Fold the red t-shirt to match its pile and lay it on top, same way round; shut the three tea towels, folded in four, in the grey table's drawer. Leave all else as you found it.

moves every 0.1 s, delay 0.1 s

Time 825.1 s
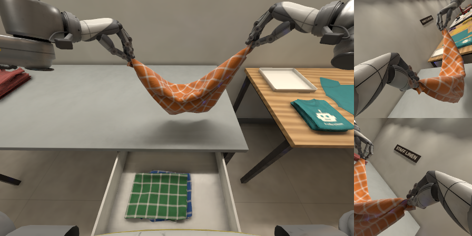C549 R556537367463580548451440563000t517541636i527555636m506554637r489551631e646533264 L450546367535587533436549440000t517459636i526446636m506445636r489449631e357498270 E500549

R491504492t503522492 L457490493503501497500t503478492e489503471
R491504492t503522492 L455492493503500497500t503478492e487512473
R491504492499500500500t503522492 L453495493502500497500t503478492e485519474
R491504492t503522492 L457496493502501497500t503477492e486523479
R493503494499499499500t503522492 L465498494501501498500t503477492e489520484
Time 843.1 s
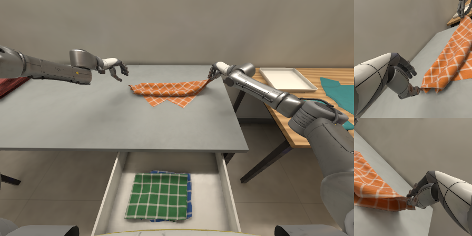C549 R551613440475587543457450575000t517541636i527555636m506554637r489551631e604576316 L416605428515596525452529417033t515474634i525425635m506425636r489424632e380527317 E500549

Rt503522492
Rt503522492
Rt503522492
Rt503522492
Rt503522492 L501499499
Rt503522492
Rt503522492
Rt503522492
Rt503522492
Rt503522492
Rt503522492
Rt503522492
Rt503522492
Rt503522492
Rt503522492
Rt503522492
Rt503522492
Rt503522492
Rt503522492
Rt503522492 L502499497500500501500
Rt503522492 L509499493499500501500
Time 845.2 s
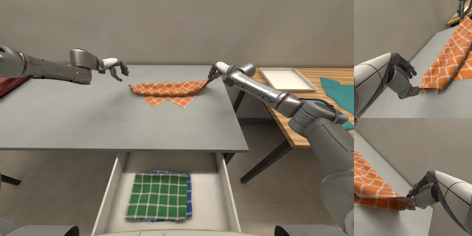C549 R551613439475587543457450575000t517541636i527555636m506554637r489551631e604576316 L416605428515596525452529417033t515474634i525425635m506425636r489424632e381527317 E500549

Rt503522492 L517499488498499501500
Rt503522492 L526500482497499502500
Rt503522492 L533503478496499503500
Rt503522492 L535505478496499503500
Rt503522492 L535508479495499502500
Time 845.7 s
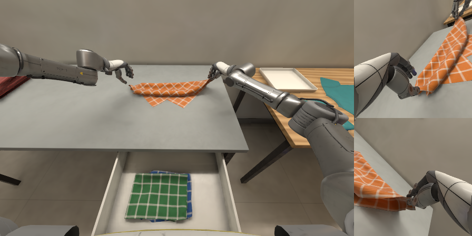C549 R551613439475587543457450575000t517541636i527555636m506554637r489551631e604576316 L428606420511597520452523415033t515474634i525425635m506425636r489424632e380524315 E500549

Rt503522492 L534510480495498502500
Rt503522492 L533510481495498502500
Rt503522492 L532512483495499503500
Rt503522492 L532512485495500503500
Rt503522492 L531514486495501503500
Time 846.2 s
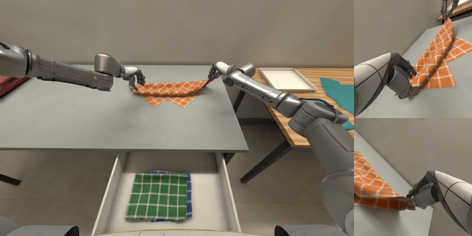C549 R551613440475587543457450575000t517541636i527555636m506554637r489551631e604576316 L445612411506599512454514412033t515474634i525425635m506425636r489424632e385524319 E500549

Rt503522492 L530517487495502503500
Rt503522492 L529522488495503503500
Rt503522492 L527524489495503502500
Rt503522492 L522521492496503502500
Rt503522492 L515515495497502502500
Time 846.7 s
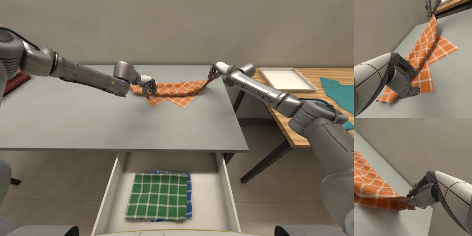C549 R551613439475587543457450575000t517541636i527555636m506554637r489551631e604576316 L459622405502600503450504413033t515474634i525425635m506425636r489424632e394526325 E500549

Rt503522492 L507507497
Rt503522492 L502501498
Rt503522492
Rt503522492
Rt503522492
